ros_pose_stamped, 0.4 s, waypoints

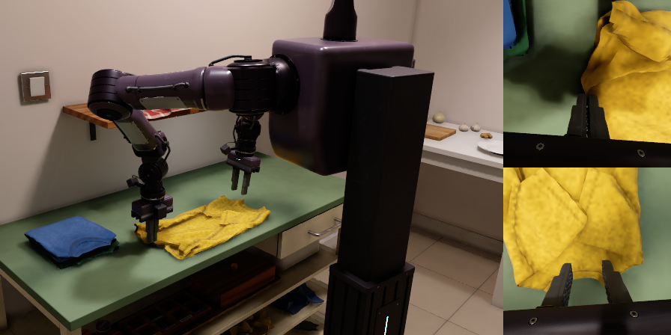R 542 -101 862, 3 11 -99, 98 17 5, 36. L 470 257 811, 7 1 -100, 18 -98 0, 1. Base. Camera -736 837 1492, 75 -58 -33, -60 -80 4
right_pose: {position: {x: 0.5422, y: -0.1008, z: 0.8619}, orientation: {x: -0.640, y: -0.766, z: -0.053, w: 0.024}}
right_gripper: {position: 0.0355}
left_pose: {position: {x: 0.4704, y: 0.2568, z: 0.8109}, orientation: {x: -0.995, y: -0.090, z: -0.035, w: 0.003}}
left_gripper: {position: 0.0013}
base: {forward: 0.0000, left: 0.0000, turn_left: 0.000}

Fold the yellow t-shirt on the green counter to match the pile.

right_pose: {position: {x: 0.5421, y: -0.1008, z: 0.8619}, orientation: {x: -0.640, y: -0.766, z: -0.053, w: 0.024}}
left_pose: {position: {x: 0.4696, y: 0.2594, z: 0.8088}, orientation: {x: -0.995, y: -0.090, z: -0.035, w: 0.003}}
left_gripper: {position: 0.0000}
